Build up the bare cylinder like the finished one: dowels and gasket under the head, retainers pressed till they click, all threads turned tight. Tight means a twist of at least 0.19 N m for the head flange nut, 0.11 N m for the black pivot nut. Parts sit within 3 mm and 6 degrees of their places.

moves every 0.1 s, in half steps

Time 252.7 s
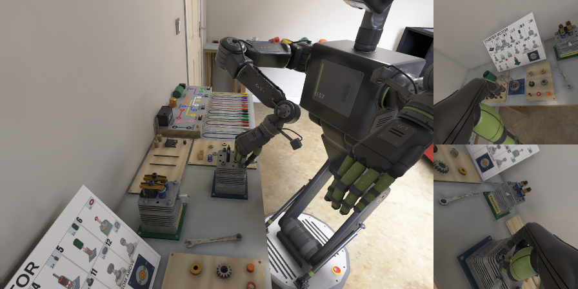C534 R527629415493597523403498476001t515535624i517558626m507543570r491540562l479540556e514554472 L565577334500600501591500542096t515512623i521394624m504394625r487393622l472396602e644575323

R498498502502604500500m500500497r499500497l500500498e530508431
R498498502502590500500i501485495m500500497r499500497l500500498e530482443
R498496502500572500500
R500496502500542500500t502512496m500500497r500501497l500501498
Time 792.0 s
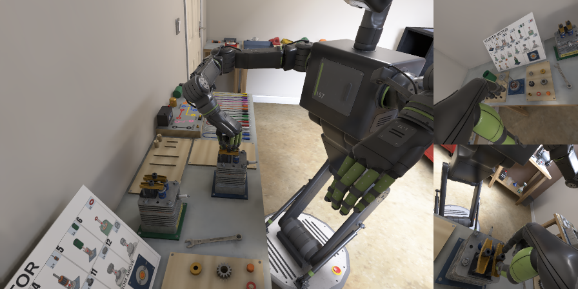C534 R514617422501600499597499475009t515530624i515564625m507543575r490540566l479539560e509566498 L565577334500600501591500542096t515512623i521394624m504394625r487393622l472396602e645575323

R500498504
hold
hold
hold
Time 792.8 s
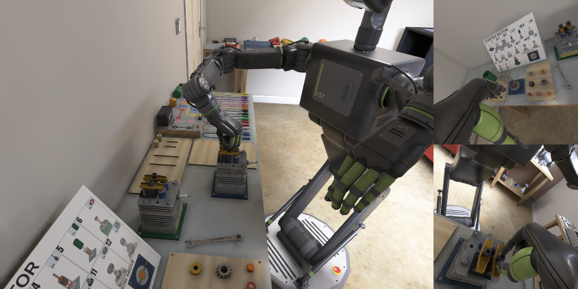C534 R514617422500600499596499473004t515533624i515560626m507543575r490540566l479539560e509567497 L565577334500600501591500542096t515512623i521394624m504394625r487393622l472396602e644575323

R500498504500508500500t500504500i500496500
R500498504500528500500t500504500i500499500e499490524
R500500504500554500500t501501500i501496499
R500500504500578502500t501507498i502490497m500500498r500500499l500500499
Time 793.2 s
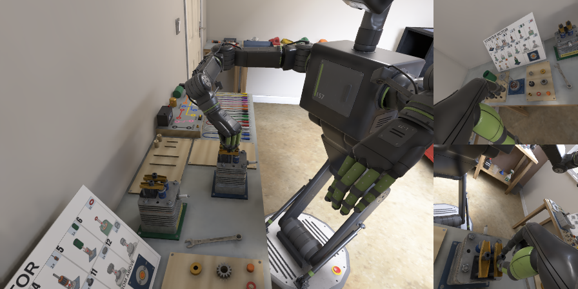C534 R514617422500600500584500446003t515534625i516560626m507543575r490540566l479539560e509565503 L565577334500600501591500542096t515512623i521394624m504394625r487393622l472396602e644575323

R502500504500594500500t502511496i503484495m500500497r500500497l500500497
R502498506498594500500t502514495i502484494m500500497l501500497e510478572
R502498504498588500500t502515495i502483494m500500497r500500497e512460556
R502498504498580500500m500500497r500500497l501501497e511450540
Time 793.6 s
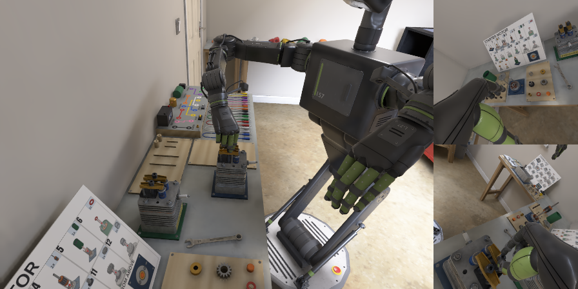C534 R514617422500600499531499405001t514535624i516558626m507544571r490540563l479539557e511560518 L565577334500600501591500542096t515512623i521394624m504394625r487393622l472396602e644575323

R502498504498570500500i503484494m500500497
R502498504498564500500t503514495m500500497r500500497
R502498504500564500500m500500497r500500497l500500498e506460500
R504498504500564500500
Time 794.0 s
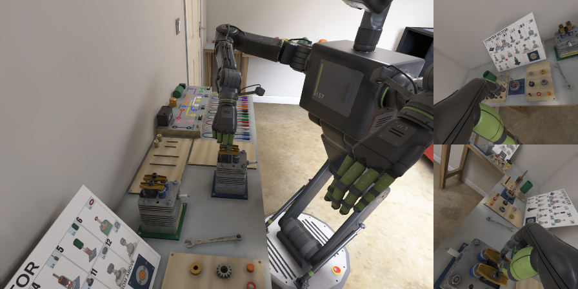C534 R514617422500600498483498401001t514535624i516559626m507544567r491540559l479540554e513551522 L565577334500600501591500542096t515512623i521394624m504394625r487393622l472396602e644575323

R504498504500564500500m500500497r500501497l500500498
R504498504500568500500
R504498502500580502500
R504498502500592502500t505513496m500501498r499501499l500501499
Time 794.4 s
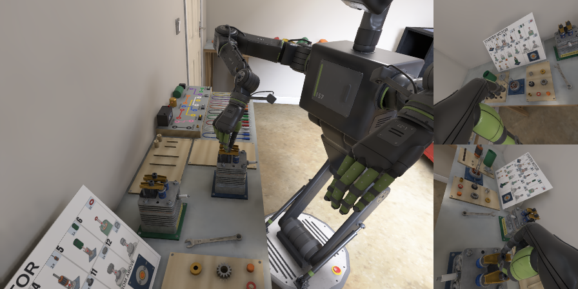C534 R514617422499600498433498426001t514535624i516559626m507544565r491541557l479540552e512551517 L565577335500600501591500542096t515512623i521394624m504394625r487393622l472396602e643576323

R504498500500602502500e487496402
R504498500502604500500
R504498500502606500500t504514496r500502499l500501499
R504498500502604502500e504512392
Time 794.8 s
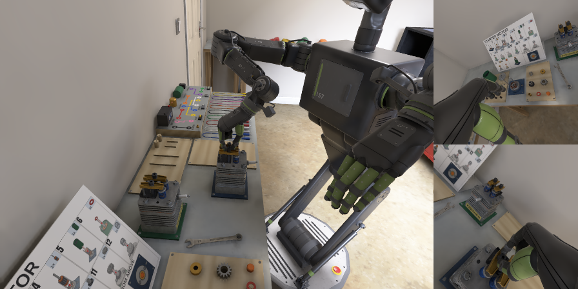C534 R515617422499600498400498494002t514535624i516559626m507545563r490543556l478541551e510552496 L565577335500600501591500542096t515512623i521394624m504394625r487393622l472396602e644575323

R504498498502592502500e513486406
R504496498500574500500e520464425
R504496500500546500500
hold
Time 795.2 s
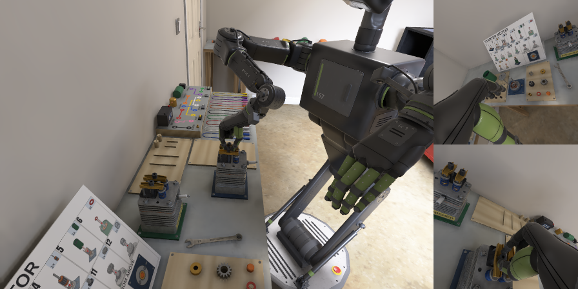C534 R515617422498600499407498538002t514535624i516559626m507545563r490543556l478542551e513548482 L565577334500600501591500542096t515512623i521394624m504394625r487393622l472396602e644575323

Re504494490
R502496500502500500500
hold
Rt504511497i501487496
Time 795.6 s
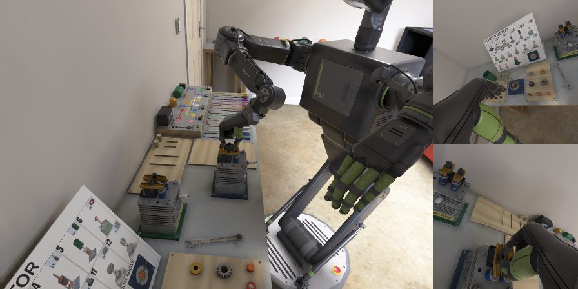C534 R515617422498600500408498538002t514535624i516559626m507545563r490543556l478542551e513547481 L565577334500600501591500542096t515512623i521394624m504394625r487393622l472396602e644575323

R504498500500494500500t502504499i501495499
R504498500500486500500t500499500i500501500
R502498502500466500500t500497500i501502500
R502498502502444500500t500495500i500504499
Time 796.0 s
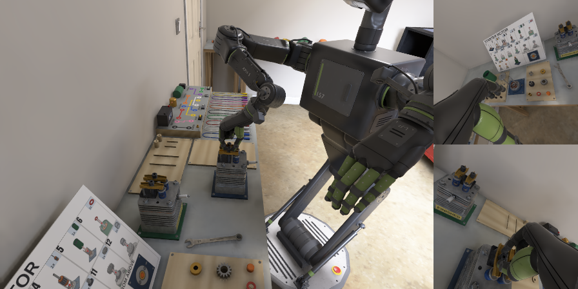C534 R515617422498600499402498521005t514534624i516562626m507545563r490543556l478542551e512547483 L565577334500600501591500542096t515512623i521394624m504394625r487393622l472396602e644575323

R500498504502424500500t500495500e492486564
R500496504500406500500t500497500
R500496506500398498500m500500502r500499502l500499501e497494602
R500494506500396500500i499500500m500499506r500496504l500498505
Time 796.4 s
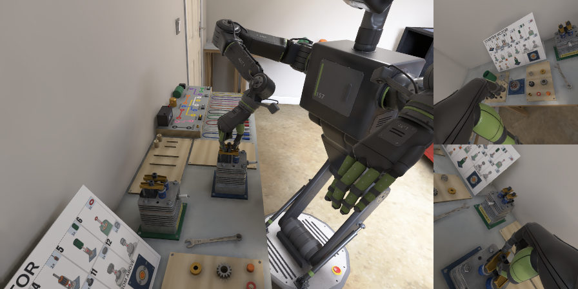C534 R515617422499600499412498452010t514530624i516565626m507545564r490543557l478541551e511544501 L565577334500600501591500542096t515512623i521394624m504394625r487393622l472396602e644575323

R500494504500398500500t501500500m500498507r500499505l500499504e509498594
R500494502500400500500m500500505r500499503l501498504e514486574
R498494502500416500500i500499500m499501504r500501505l501499504
R498494502500434500500m499501503l501499504e511480526
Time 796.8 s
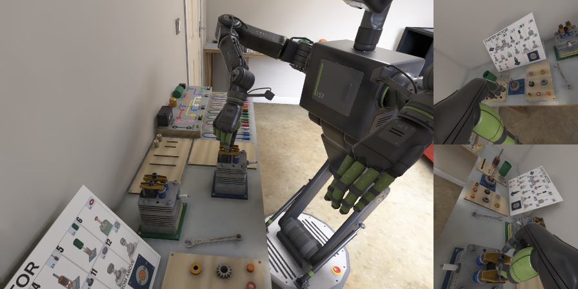C534 R515616422498600499462499408010t515530624i515564626m506544571r490541563l479539557e514542517 L565577334500600501591500542096t515512623i521394624m504394625r487393622l472396602e644575323

R498496502500444498500
R498496500500446500500m500500502r500500502
R498498500498446500500l500500501e494530510
R500500502500446500500r500499501e486566514
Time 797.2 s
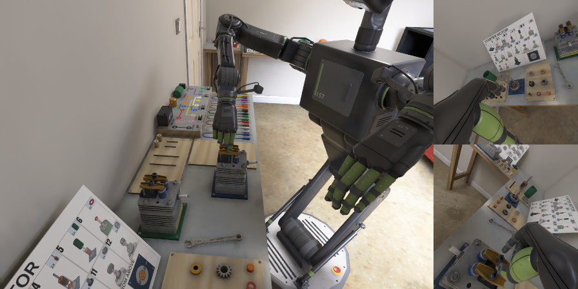C534 R514616422499600499501499400009t515530624i515564626m506544573r490541565l479539559e514542519 L565577334500600501591500542096t515512623i521394624m504394625r487393622l472396602e644575323

R500500504500444500500m500500501r500499501e486578510
R502500504500440500500e488582498
R502502504500424500500e485588474 Le500498500
R500502502500410500500
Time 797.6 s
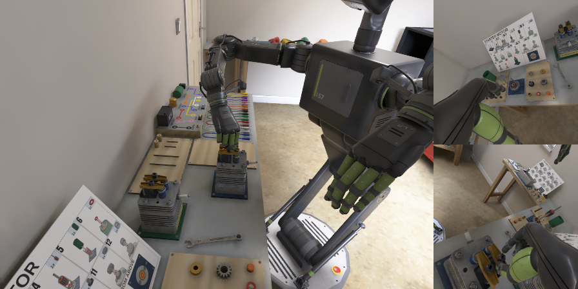C534 R514616422500600499550499413009t515530624i515564626m506544574r490540566l479539560e511560518 L565577335500600501591500542096t515512623i521394624m504394625r487393622l472396602e643576323

R500502500500402500500
R502502500500398502500
R502498500500410502500
R502498502502428500500e500498428
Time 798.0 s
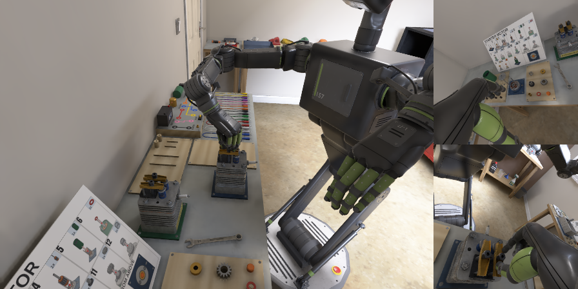C534 R514617422500600499594499465009t515530624i515564626m506544574r490540566l479539560e509567502 L565577334500600501591500542096t515512623i521394624m504394625r487393622l472396602e644575323

R502498502502458500500
hold
hold
hold
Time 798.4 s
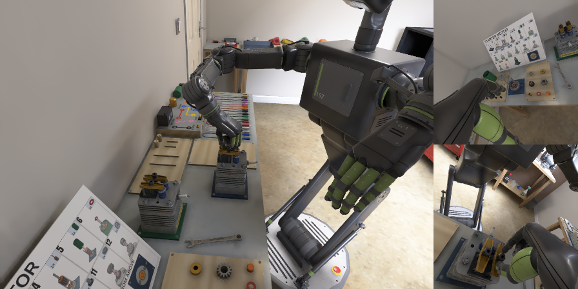C534 R514617422501600500597499477009t515530624i515564626m506544574r490540566l479539560e509566496 L565577335500600501591500542096t515512623i521394624m504394625r487393622l472396602e644575323

R500498504498500500500t499504500i500494500
R500498504
R500498504t500504500i501494500
R500498504500504502500t500504500i500499499
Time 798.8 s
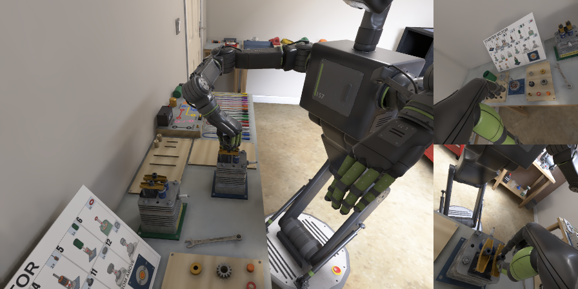C534 R514617422501600499597499476004t515533624i516560626m506544574r490540566l479539560e509566496 L565577334500600501591500542096t515512623i521394624m504394625r487393622l472396602e644575323

R500500504500526502500t500502500
R500500504500554500500t501504499i501492498
R500498506498580500500t501509497i502486496m500500497r500500497l500501498e502494574
R500498506498596500500t502513495i503482494l501500497
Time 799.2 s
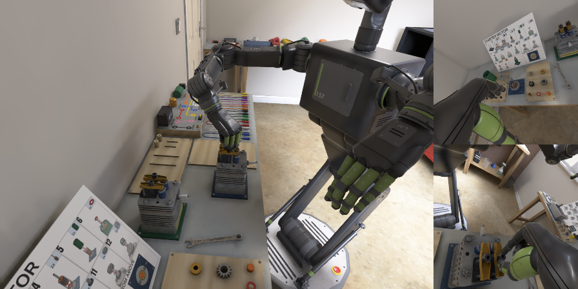C534 R514617422500600499576500435002t514535624i516560626m506544573r490540565l478539558e509566507 L565577334500600501591500542096t515512623i521394624m504394625r487393622l472396602e644575323

R500498506498596500500i503483494m500500497r500500497l501501497
R500498504498592500500m500500497r500500497l501501497e512464560
R500498504498582500500m500500497r500500497e511448542
R502498504498572500500m500500497r500500497l500500498
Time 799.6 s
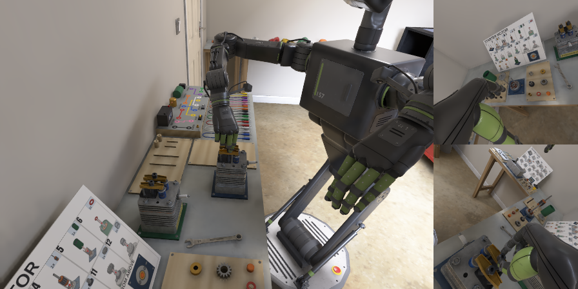C534 R514617422499600498522499402002t514535624i516559626m506544569r490540561l479540555e512558520 L565577334500600501591500542096t515512623i521394624m504394625r487393622l472396602e644575323

R502498504500566500500m500500497r500500497l500500498
R502498504500564500500e504464502
R502498506500564500500t503513496m500500497r500501497l500501498
R502498506500562500500
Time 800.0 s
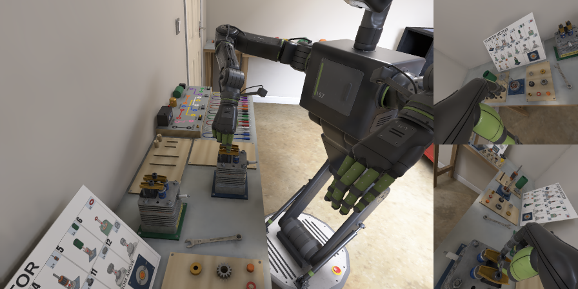C534 R514617422500600498474498403002t514535624i516559626m506544566r491541558l479541553e513552522 L565577334500600501591500542096t515512623i521394624m504394625r487393622l472396602e644575323

R502498504500566502500m500500497l500501498e495496476
R504498504500578502500m500500497r499501499
R504498504500590502500
R504498502500600500500e485504414
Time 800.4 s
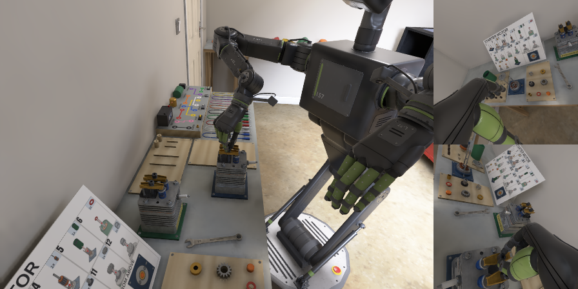C534 R514617422499600498424498435002t514535624i516559626m506544563r490542556l478541551e511552514 L565577334500600501591500542096t515512623i521394624m504394625r487393622l472396602e644575323

R504498502500606500500t503512496i502484494m500501500r500502499
R504498502500608502500e496504386
R504498500502606502500e504498388
R504498500502596502500e515478395
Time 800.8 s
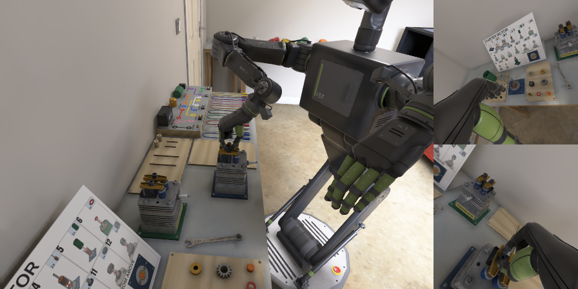C534 R515617422498600498400498508002t514535624i516559626m506545563r490543556l478541551e510553492 L565577334500600501591500542096t515512623i521394624m504394625r487393622l472396602e644575323

R504496500502580500500e521460415
R502496502500550500500e518466447
R502496502500520502500
hold
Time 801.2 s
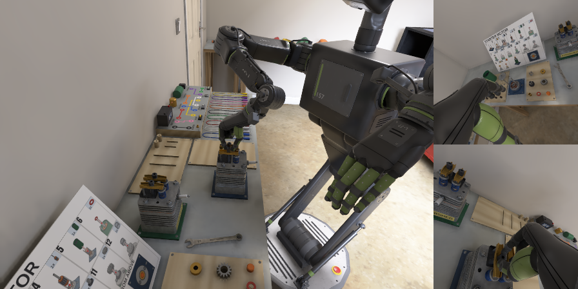C534 R515617422497600499408498538002t514535624i516559626m506545563r490543556l478541551e513547481 L565577334500600501591500542096t515512623i521394624m504394625r487393622l472396602e644575323

R502496500502500500500
hold
Rt503512496i502486495
R502496502500496500500t501505498i501494498
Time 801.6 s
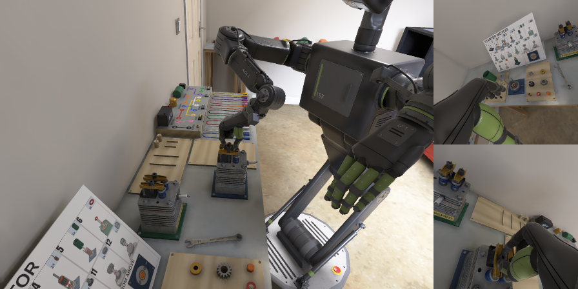C534 R515617422498600500407498538002t514535624i516559626m506545563r490543556l478541551e513547481 L565577334500600501591500542096t515512623i521394624m504394625r487393622l472396602e644575323

R502496502500490500500t500499500i500501500
R502496502500472500500t500497500i500502500
R502498502500450500500t500496500i499503500
R500498504500426500500e492484562
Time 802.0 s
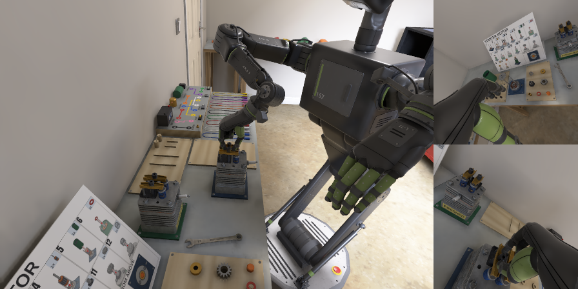C534 R515617422498600499401498510008t514532624i515562626m506545563r490543556l478541551e512546485 L565577334500600501591500542096t515512623i521394624m504394625r487393622l472396602e644575323

R500498506500408500500t500499500
R500496506500400500500i500502499m500500501r500499501l500500501e495492600
R500496504500398500500t501500500m500499505r500498504l500500503
R500496504500398500500i500501500m500500504r500499504l500499503e507500598
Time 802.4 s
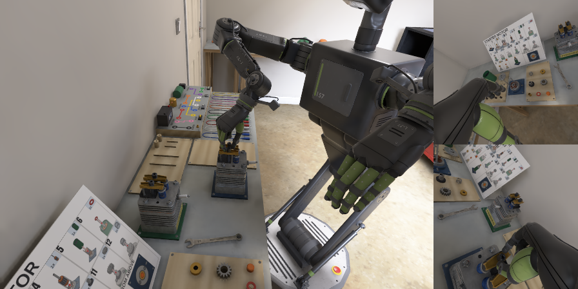C534 R515617422498600499421498439009t515531624i515564625m507545566r490542558l478541553e511544505 L565577335500600501591500542096t515512623i521394624m504394625r487393622l472396602e644575323

R500496504500398500500t501499500m500499506r500497504l501497504
R498494502500412500500m500500504r500499505l501498503e516478554
R498494502500430500500t500499501m500500502r500499505
R500494502500444498500m500500502l500500502
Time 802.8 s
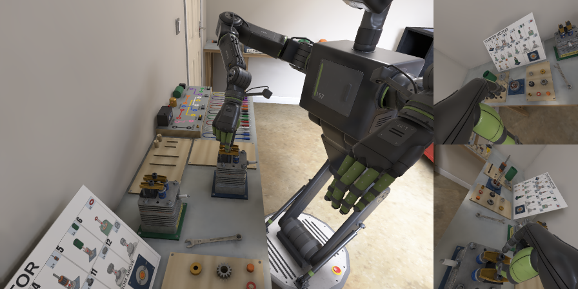C534 R515616423498600499469498405009t516530624i515564626m507545570r490540564l479539556e514540517 L565577334500600501591500542096t515512623i521394624m504394625r487393622l472396602e644575323

R500496502500448498500m500500502r500500502l500500502
R498498502498448500500
R498500502498446502500m500500502r500500501l500500502e488552512
R500500502500446500500e484576515
